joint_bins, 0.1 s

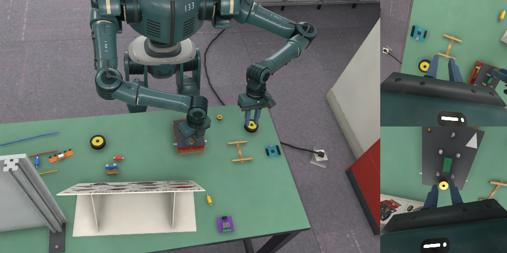R joints 79 5 -93 79 -101 84 -128, 452 47 83, 0 0 -100, -39 92 0, 28. L joints 70 65 -74 122 -114 85 61, 443 271 156, 31 4 -95, 9 -100 -1, 25. Torso joints 452. Base. Camera 1108 -184 1194, -53 17 -83, 17 98 9

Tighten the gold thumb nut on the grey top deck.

128 127 126 127 128 126 94 64 128 128 128 128 128 128 128 58 128 128 128 128
